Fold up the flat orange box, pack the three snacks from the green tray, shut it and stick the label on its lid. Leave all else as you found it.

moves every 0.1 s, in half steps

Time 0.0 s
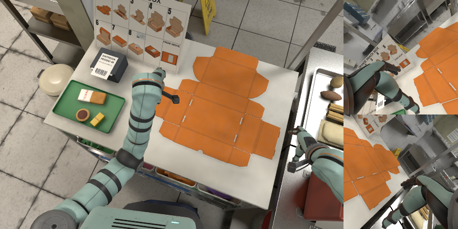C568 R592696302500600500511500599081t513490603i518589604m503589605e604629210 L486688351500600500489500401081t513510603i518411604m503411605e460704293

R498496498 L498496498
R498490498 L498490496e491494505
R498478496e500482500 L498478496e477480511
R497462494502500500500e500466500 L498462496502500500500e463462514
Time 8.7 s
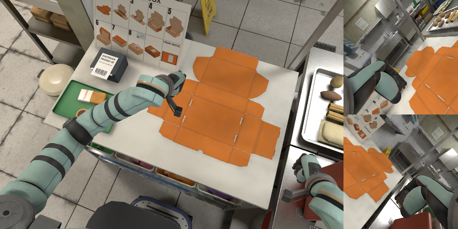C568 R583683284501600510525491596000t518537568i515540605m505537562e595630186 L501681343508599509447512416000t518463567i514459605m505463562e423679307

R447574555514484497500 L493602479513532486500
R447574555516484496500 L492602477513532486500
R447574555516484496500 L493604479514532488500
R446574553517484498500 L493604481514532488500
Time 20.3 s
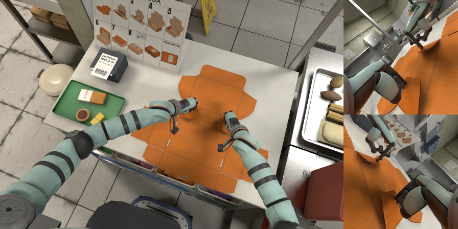C568 R549737340496595531487469594000t518537568i515540605m505537562e573684236 L516737353526595517421531448000t518463567i514459605m505463562e421688301

R516434483i500498499e532468488 L475434500i500499500e466478522
R533440467500502500500i500501500 L454440502
R545450452 L434452498i500501500
R538470435500504500500 L425470481
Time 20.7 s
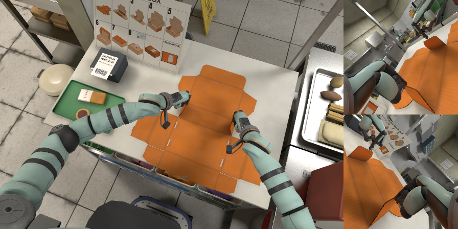C568 R555724335497595531490469594000t518537568i515538604m505537562e582677229 L509724354526595518421531448000t518463567i515461604m505463562e409685304

R525488422500510500500i500499500 L425488460
R510502411498514501500 L427502443
R502512404498516501500i499500500 L429512433
R498516402500516500500 L432516430
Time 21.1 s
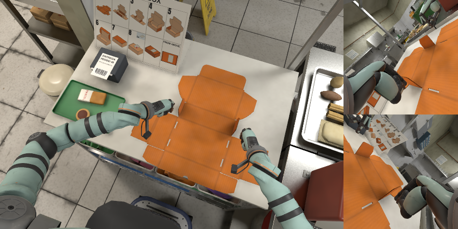C568 R560722315500595531499469595000t518537568i515539604m505537562e586679210 L491722342526595518421532448000t518463567i514459605m505463562e391689298

R498516402500518500500 L432518430
R498518402500518500500 L433518427
R498518402500518500500 L433518427
R496518401500518500500 L432518430
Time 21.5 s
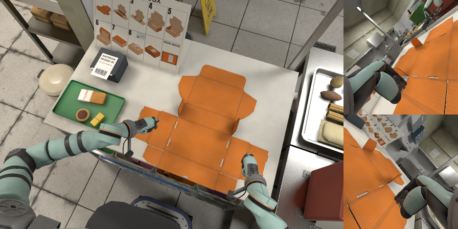C568 R560726294503595531512469594000t518537568i515539604m505537562e582683189 L477726327526595518421532448000t518463567i514459605m505463562e376693286

R497516407499516498500e476504415 L436516434
R499510442499510498500 L460510458
hold
L498500501
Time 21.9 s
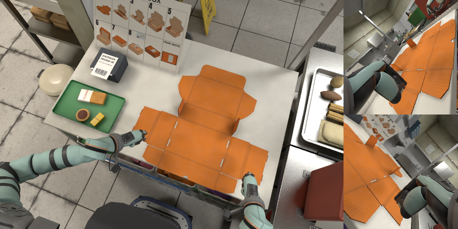C568 R559728281506595531519469593000t518537568i515539604m505537562e579684177 L468728317526595518421532448000t518463567i514459605m505463562e367693278

hold
hold
hold
L497498495
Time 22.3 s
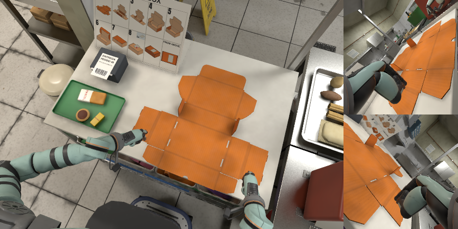C568 R560729281506595530519469593000t518537568i515539604m505537562e579684177 L468729318526595517421531448000t518463567i514459605m505463562e367693278

R497496495
hold
hold
R498498501
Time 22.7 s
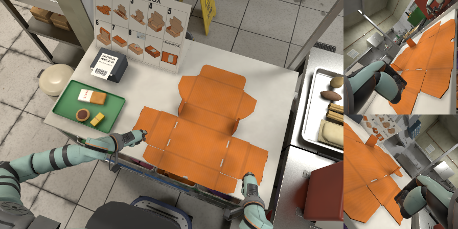C568 R559729281506595530519469593000t518537568i515539604m505537562e579684177 L468729317526595517421531448000t518463567i514459605m505463562e367693278

hold
R497514486 L491514487
R492546463 L478544466
R490558460 L476554463
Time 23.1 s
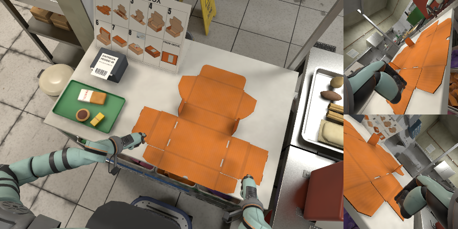C568 R559734278506595530519469593000t518537568i515539604m505537562e576685174 L466734315526595517421531448000t518463567i514459605m505463562e365695273

R492546475 L487546475
R495532494 L497534490
R493522504 L505524497
R489512506 L511514499
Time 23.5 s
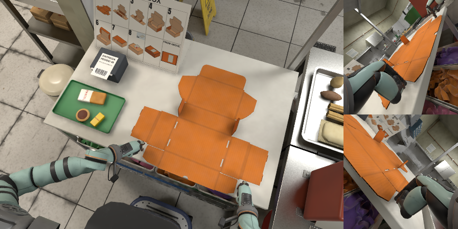C568 R557742275506595530519469593000t518537568i515539604m505537562e572690171 L465742311526595517421531448000t518463567i514459605m505463562e366698268

R487504505 L513504495
R486500503498496501500i500502501 L511498494
R490494503498492501500 L507492496
R493488504501490502500i500502501 L507484496i500499501
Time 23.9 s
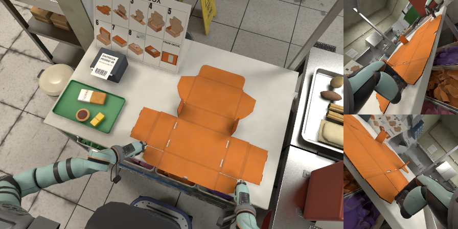C568 R556742275506595530517469594000t518537568i515540604m505537562e572690172 L466742311525595518421531448000t518463567i515463603m505463562e367699268

R493482504501490502500 L507480496i499495502
R490478503501488502500 L507478496i499495502
R488478502501488502500 L509478495i499492503
R486476503501486502500 L512478494i498491503
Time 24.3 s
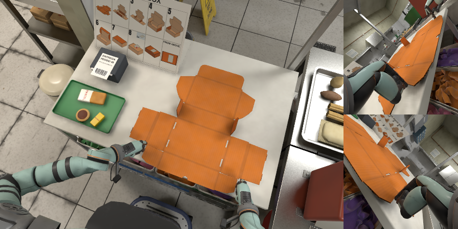C568 R555738276504595531509469595000t518537568i515540604m505537562e577685173 L467738311525595518421531448000t518463567i516466602m505463562e367698269

R483474507501482502500 L516474492
R478474509499480503500 L521474489i498489504
R472476510499478503500 L528478488i498487504
R465480511500478504500 L533482485
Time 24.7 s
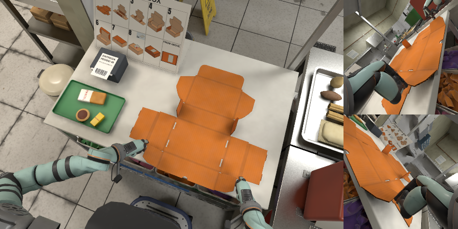C568 R554733277501595531497469595000t518537568i515538604m505537562e584677177 L469733310525595518420531448000t518463567i516467602m505463562e369699271

R457488513500482504500 L537488481i498485505
R447494516497486504500 L547496478496500497500i497483505
R438504519497490504500 L557504475i497483505
R501500506500500500500i499505502 L501500506500500500500i497482505
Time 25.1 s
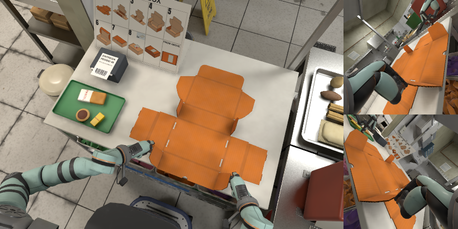C568 R546725280498595532485468593000t518537568i515539604m505537562e587674183 L476725306527595519421533448000t518464568i515463603m505463562e375702272

Ri499505502 Li497484504
L497510515i499491502
Ri500499500 Li501504499
Li501507498
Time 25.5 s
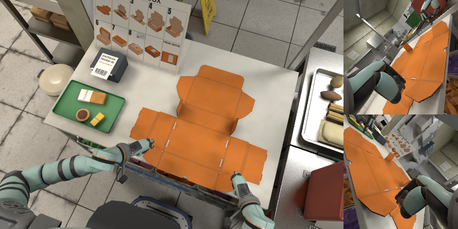C568 R549728281498595531487469594000t518537568i514542605m505537562e586674181 L474728309525595519421532448000t518463567i514453606m505463562e373701271

Ri500498499 Li501506498
hold
R499498498 Li500499500
Li500499500
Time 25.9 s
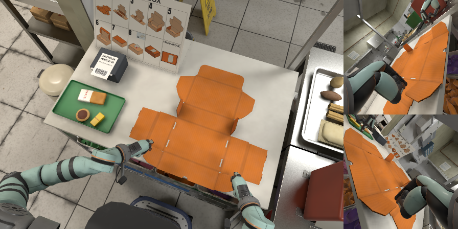C568 R549727280498595532486468594000t518537568i515540604m505537562e586674181 L474727308526595519421532448000t518463567i515462604m505463562e373701271

Li500499500
Li500499500
Li500499500
Li499498501
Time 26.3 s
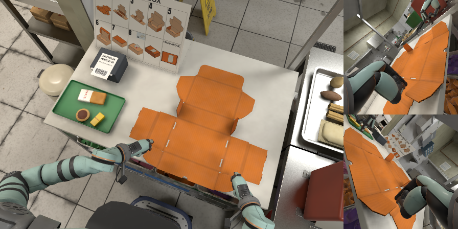C568 R549728280498595531486469594000t518537568i515540604m505537562e586674181 L474727309526595519421532448000t518463567i515462604m505463562e373701271

hold
Li500499501
Li500499500
Li500499500
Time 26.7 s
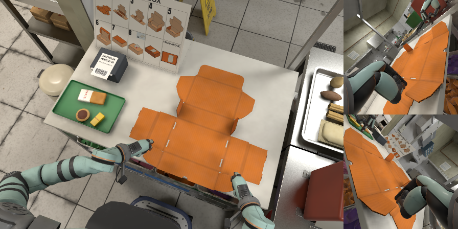C568 R549728280498595531486469594000t518537568i515540604m505537562e586674181 L474727309526595519421532448000t518463567i515461604m505463562e373701271

hold
Li500501500
hold
Li500501500
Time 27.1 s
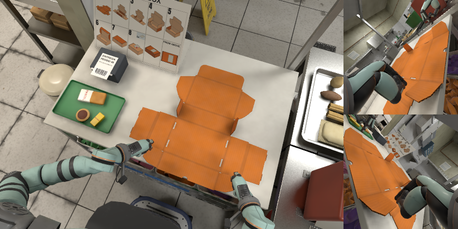C568 R549728280498595531486469594000t518537568i515540604m505537562e586674181 L474727309526595519421532448000t518463567i515461604m505463562e373701271

Li500499500
hold
R501498497499502503500 L496498500499498498500
R511498494501510511500 L484500504492494489500
R518500491502518521500 L471502506485488476500
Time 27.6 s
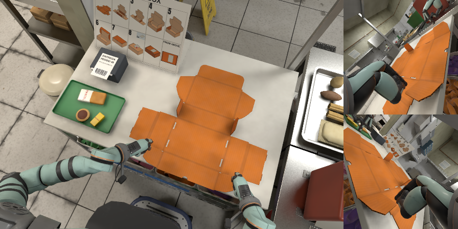C568 R550728279495595532491468594000t518537568i514540604m505537562e586674180 L473728309529594517423533445000t518463567i515462604m505463562e371701270

R520502487503520528500 L464502505484486470500
R522502486503522528500 L463502506484486470500i500499501
R522502486503522528500 L465506507484484470500
R523504488503522528500 L470512507484484470500
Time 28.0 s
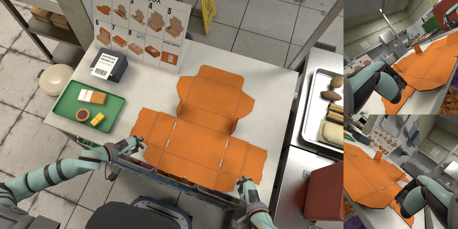C568 R555728277481592535513467593000t518537568i514540604m505537562e583675173 L466729310548587510438541433000t518463567i515461604m505463562e363699261

R520508490503522528500 L479522502484486470500i499499500
R515516490503522528500 L486530498485486472500
R509522491505522527500 L494530497487486475500
R504526491505522527500 L500526496489488479500
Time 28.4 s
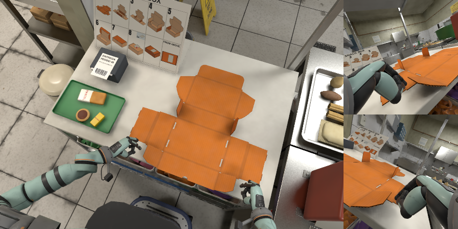C568 R558732275468585542535470589000t518537568i514540604m505537562e577680167 L463734310564576506455544422000t518463567i515460604m505463562e363701252

R499524494503520523500 L511516492494494488500
R493520499501516520500 L522508491
R485514506 L525498492
R478506509 L522488491
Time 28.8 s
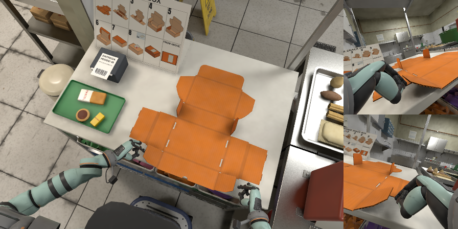C568 R556737275461579547549474583000t518537568i515540604m505537562e570687165 L467737309568573506460544420000t518463567i515460604m505463562e367704248

R475496508500500500500 L520480492
R475488508 L519478493i500498501
R477482508i499503501 L520476492
R479478507 L524478490501500502500
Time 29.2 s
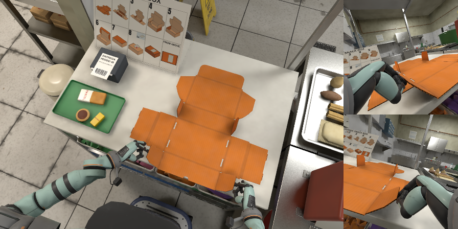C568 R552736277461579547549475583000t518537568i514540604m505537562e567691166 L471733307568573506460544420000t518463567i514459605m505463562e371707247

R480478508 L536480486505504509500i500501500
R476478510 L545482483511508517500i500502499
R466478513500494491500 L546484485515512524500
R456480516501488481500 L540490486517512529500i500502500
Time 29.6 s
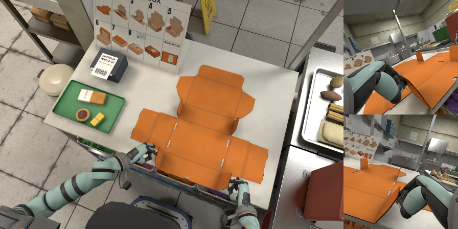C568 R546731279462580546547473584000t518537568i514543605m505537562e566693167 L481729304559580508450544425000t518463567i515460604m505463562e378710248

R458486515501484477500e504508525 L537498485517514529500
R462492513500480473500i500499500 L537504485516516530500i500502499
R466496513499478471500 L536510488514514531500i500499500
R468500512499478471500i500498499 L533514490513514529500i500499500
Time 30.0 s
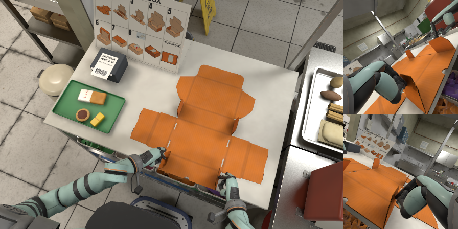C568 R538729282473587542529465589000t518537568i514543605m505537562e567694173 L489731301541590514433540437000t518463567i515463604m505463562e387712254

R470502511497478472500i501495498 L530522489512514528500i499496501
R470504511495478473500 L529530487510512524500
R472508510495478473500i501495498 L522532491506508515500i499495502e524502515
R472514510493476474500i500497499 L511530494i499497501e511500508
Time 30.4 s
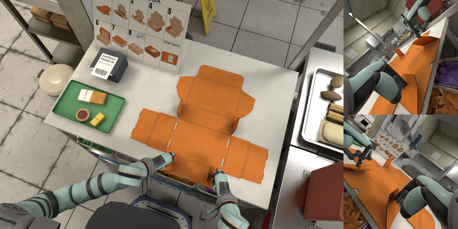C568 R532731284486592536506464593000t518537568i515538604m505537562e570695181 L495738299526595518422532446000t518463567i515461604m505463562e394713258

R472522510492478475500i500498499 L503518496
R473528509493480479500i500498499 L499504498500500500500
R479530507495488487500
R486528503i500499500 L500500500
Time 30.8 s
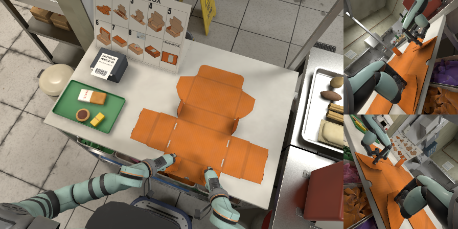C568 R527737286496595531488469594000t518537568i515535602m505537562e571696189 L495740298526595518422531446000t518463567i514460605m505463562e395713258

R492516502i500501500
R497506499i500501500
hold
hold
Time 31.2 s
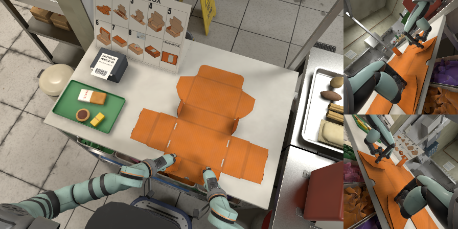C568 R526739286496595531488469594000t518537568i515535602m505537562e570697189 L495740298526595518422531446000t518463567i514460605m505463562e395713258

R501476497500500500500 L495472503
R507448496 L490444503
R517432498 L487434505
R528432497i500501501e543454505 L481436512i500499500
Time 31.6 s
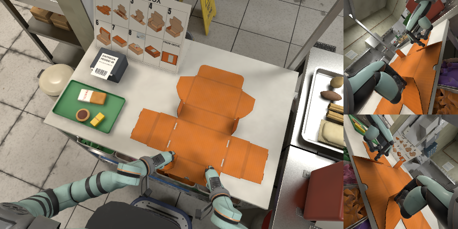C568 R528730286496595531488469594000t518537568i515535602m505537562e574693189 L493731299526595518422531446000t518463567i514460605m505463562e395713260

R550438496i499502502 L464442526i500499500
R572450496500502500500 L445450542500498500500i500499500
R585474503500512500500i500502501 L439470552500490500500
R592498508502522499500i500503501 L441488556502482499500i500499500
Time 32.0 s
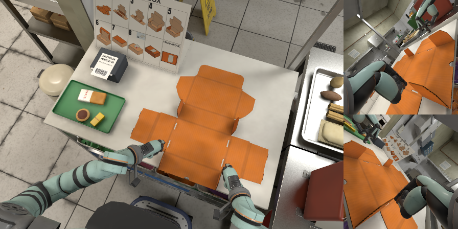C568 R543721286497595531491469595000t518537568i515538604m505537562e584680187 L483721308525595518424531444000t518463567i515461604m505463562e388710265

R597510508504530498500 L442502557502474499500
R599516509504532498500 L443510559502466499500i500499500
R598518510502534499500 L442514562502464499500i500499500
R599520512502534499500 L442516562503464501500e493504483
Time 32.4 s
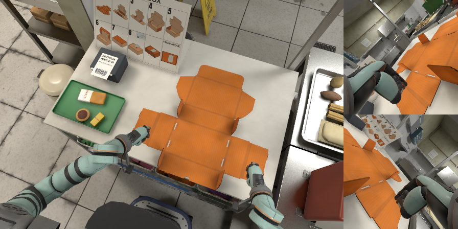C568 R565724288504595532513468594000t518537568i515541605m505537562e584679183 L471723321521595524438532428000t518463567i515462604m505463562e384710261

R600520511504534498500i500499500 L444516561503464501500i499498501
R593518510504532498500e489518506 L444516561504466498500
R555510505501522497500e495512507 L443516559504466498500
R516502501e496508505 L445514556503466501500
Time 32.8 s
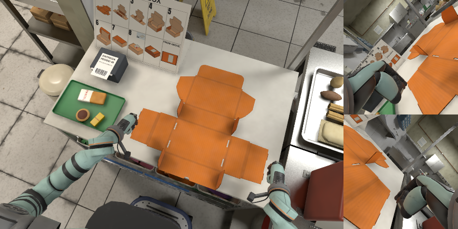C568 R584728291511594532532466588000t518537568i515540605m505537562e582682184 L458727335515594530459534415000t518463567i515461604m505463562e384710259

L466508534503478501500
hold
L497498499
L499496498500500500500
